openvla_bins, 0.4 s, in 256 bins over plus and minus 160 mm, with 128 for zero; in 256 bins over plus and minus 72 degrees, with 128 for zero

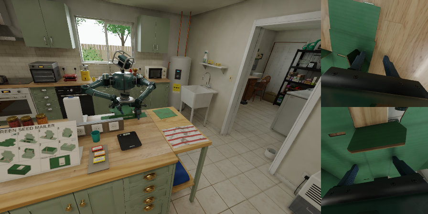R -459 64 1599, 31 78 55, -43 -40 81, 99. L -254 113 1513, -12 83 55, 33 56 -76, 52. Base. Camera 770, 6 -91 -42

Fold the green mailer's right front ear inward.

128 128 128 128 128 128 232 96 127 124 128 128 128 122 128 128 128
